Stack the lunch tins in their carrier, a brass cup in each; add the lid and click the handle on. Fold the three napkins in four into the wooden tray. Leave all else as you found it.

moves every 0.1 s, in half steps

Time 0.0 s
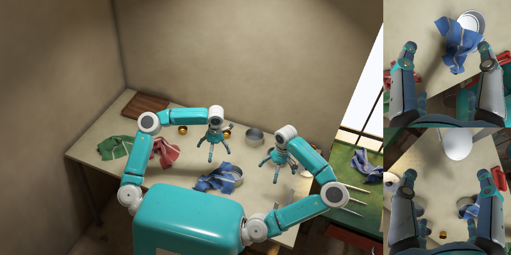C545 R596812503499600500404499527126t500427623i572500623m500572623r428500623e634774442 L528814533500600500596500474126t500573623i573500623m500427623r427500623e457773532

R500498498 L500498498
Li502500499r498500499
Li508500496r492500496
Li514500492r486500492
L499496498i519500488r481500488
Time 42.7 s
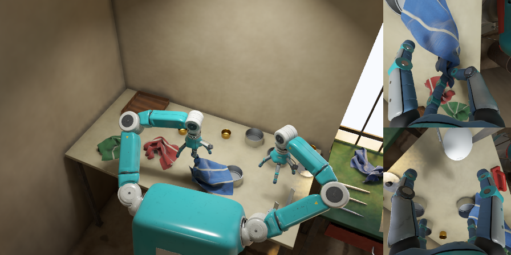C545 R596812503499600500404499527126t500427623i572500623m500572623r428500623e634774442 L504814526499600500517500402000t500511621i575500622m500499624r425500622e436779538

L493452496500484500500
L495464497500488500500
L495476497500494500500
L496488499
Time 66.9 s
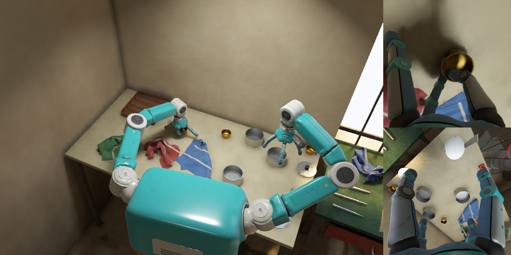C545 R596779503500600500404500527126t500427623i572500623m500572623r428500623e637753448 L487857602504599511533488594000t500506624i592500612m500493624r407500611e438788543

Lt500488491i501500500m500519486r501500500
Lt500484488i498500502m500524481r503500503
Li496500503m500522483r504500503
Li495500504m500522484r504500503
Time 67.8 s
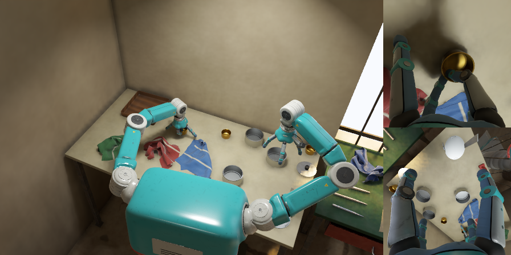C545 R596779503500600500404500527126t500427623i572500623m500572623r428500623e637753448 L487857602504599511533488594000t500505622i585500617m500495622r416500618e438788543

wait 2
L499490498
L497480495
L497470493e492478500
L498464491e490474500
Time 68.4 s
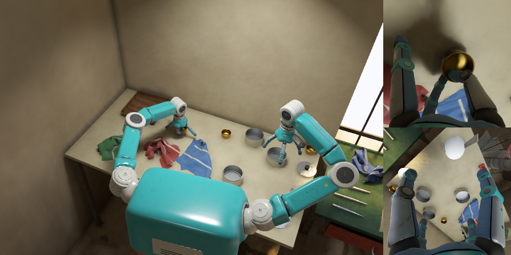C545 R596779503500600500404500527126t500427623i572500623m500572623r428500623e637753448 L486854601504599511533488594000t500505622i585500617m500495622r416500618e436785543

L498460491e490474500
L496462493
L497470493
L499480494502502500500
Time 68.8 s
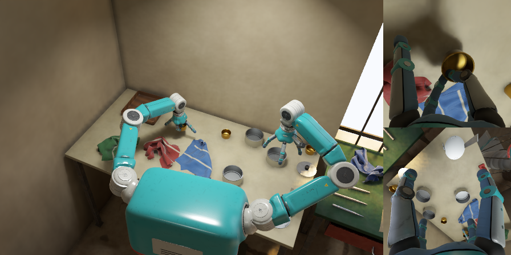C545 R596779503500600500404500527126t500427623i572500623m500572623r428500623e637753448 L486847600504599511533488594000t500505622i585500617m500495622r416500618e434781543

hold
L499496498500500500500
hold
hold
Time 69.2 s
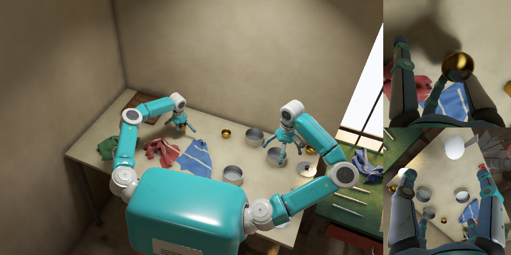C545 R596779503500600500404500527126t500427623i572500623m500572623r428500623e637753448 L486846600504599512533488593000t500505622i585500617m500495622r416500618e434780543

L509492486
L523486471t500484489m500521485
L535482457
L541478446
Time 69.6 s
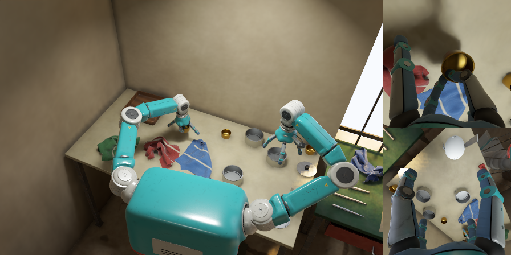C545 R596779503500600500404500527126t500427623i572500623m500572623r428500623e637753448 L491844593504599512533488593000t500505622i585500617m500495622r416500618e433778542

L547476439
L552476434
L555478431
L557482431
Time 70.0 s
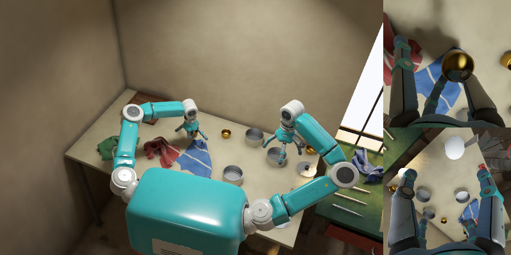C545 R596779503500600500404500527126t500427623i572500623m500572623r428500623e637753448 L503839578504599512533487593000t500505622i585500617m500495622r416500618e436773542

L559488432
L559492432
L559496432
L559500434
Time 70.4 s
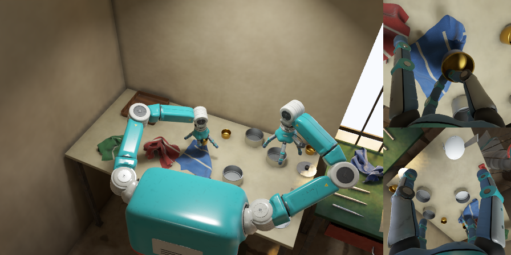C545 R596779503500600500404500527126t500427623i572500623m500572623r428500623e637753448 L515839564504599512533488593000t500505622i585500617m500495622r416500618e444770541

L561500434
L561500434
L561500434
L559500434e557494485
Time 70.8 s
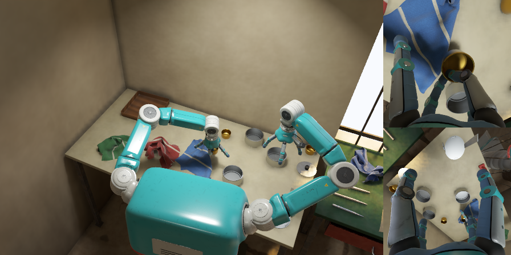C545 R596779503500600500404500527126t500427623i572500623m500572623r428500623e637753448 L529840549504599512533488593000t500505622i585500617m500495622r416500618e455770539

L559502434e558492481
L559502434e560500479
L561502434
L560500436
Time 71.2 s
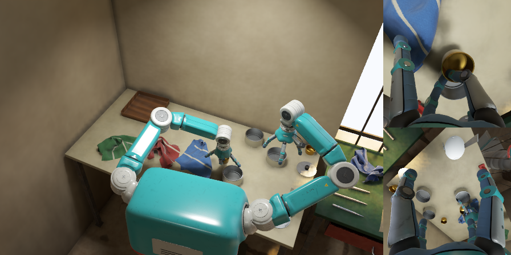C545 R596779503500600500404500527126t500427623i572500623m500572623r428500623e637753448 L542841535504599512533488593000t500505622i585500617m500495622r416500618e468770534

L553500439
L545500447
L533500463
L522498474
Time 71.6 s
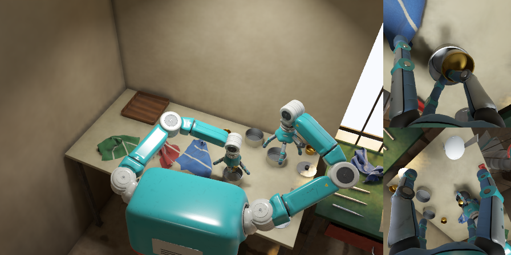C545 R596779503500600500404500527126t500427623i572500623m500572623r428500623e637753448 L551841525504599512533487593000t500505622i585500617m500495622r416500618e479771528

L509498486
hold
hold
L500496500
hold
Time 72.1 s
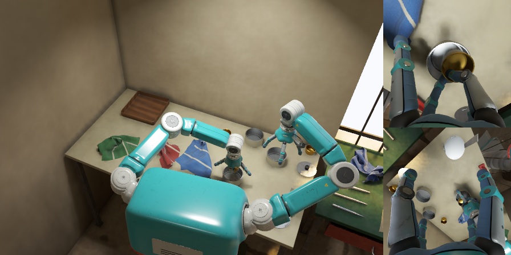C545 R596779503500600500404500527126t500427623i572500623m500572623r428500623e637753448 L552841524504599512533487593000t500505622i585500617m500495622r416500618e480771527

L500500498
L500504498
L502512499
L502518499498498500500
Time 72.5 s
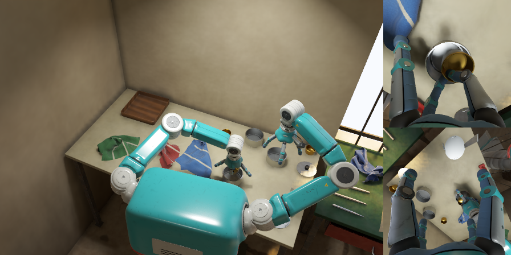C545 R596779503500600500404500527126t500427623i572500623m500572623r428500623e637753448 L552844524504599511533488593000t500505622i585500617m500495622r416500618e481772527

L502522499
L502524500
L500524500
L499524498
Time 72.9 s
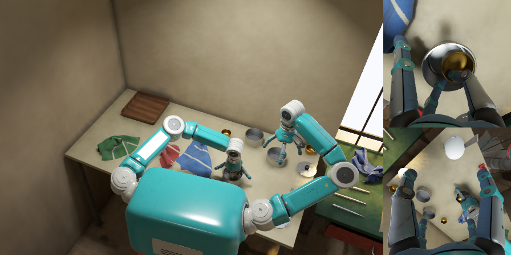C545 R596779503500600500404500527126t500427623i572500623m500572623r428500623e637753448 L552849524504599511533488594000t500505622i585500617m500495622r416500618e481775527

L499518498
L500512498
L500506500t500483488m500520486
hold
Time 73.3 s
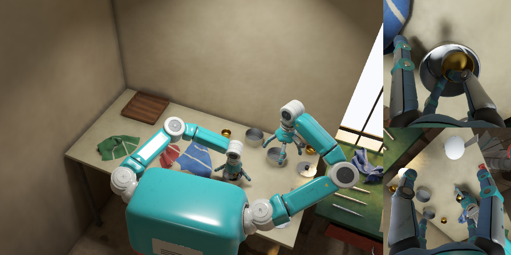C545 R596779503500600500404500527126t500427623i572500623m500572623r428500623e637753448 L552852524504599511533488594000t500505622i585500617m500495623r416500618e482777527

hold
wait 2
L500500498
L500502498
L499504498
